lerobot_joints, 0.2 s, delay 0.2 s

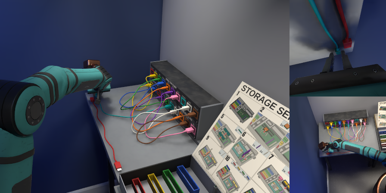R joints -4 17 94 40 34 -57, 942 139 24, 58 40 -71, -56 83 0, 24. Camera -97 -401 641, 85 23 -48, 27 -96 2
{"j1.pos": -3.8, "j2.pos": 17.5, "j3.pos": 93.8, "j4.pos": 39.7, "j5.pos": 34.2, "j6.pos": -56.7, "grip.pos": 22}

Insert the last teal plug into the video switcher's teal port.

{"j1.pos": -3.8, "j2.pos": 17.8, "j3.pos": 94.3, "j4.pos": 40.6, "j5.pos": 33.9, "j6.pos": -58.0, "grip.pos": 22}
